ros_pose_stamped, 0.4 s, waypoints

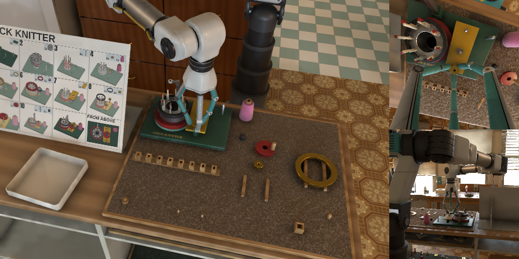R 525 -126 871, -1 -2 -100, 21 98 -2, 22, tips 0 -17 200, 15 9 200, -16 8 200. Base. Camera 1214 7 1583, -68 -13 -72, -23 97 4
pose: {position: {x: 0.5254, y: -0.1264, z: 0.8713}, orientation: {x: -0.105, y: -0.994, z: 0.011, w: 0.004}}
gripper: {position: 0.0222}
thumb: {thumb_x: 0.0000, thumb_y: -0.0170, thumb_z: 0.1996}
index: {index_x: 0.0155, index_y: 0.0093, index_z: 0.2001}
middle: {middle_x: -0.0155, middle_y: 0.0082, middle_z: 0.1997}
base: {forward: 0.0000, left: 0.0000, turn_left: 0.000}

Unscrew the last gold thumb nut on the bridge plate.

pose: {position: {x: 0.5256, y: -0.1263, z: 0.8711}, orientation: {x: 0.335, y: -0.942, z: 0.010, w: 0.011}}
gripper: {position: 0.0047}
thumb: {thumb_x: 0.0000, thumb_y: -0.0082, thumb_z: 0.1964}
index: {index_x: 0.0027, index_y: 0.0003, index_z: 0.1947}
middle: {middle_x: -0.0030, middle_y: 0.0038, middle_z: 0.1949}
base: {forward: 0.0000, left: 0.0001, turn_left: 0.000}
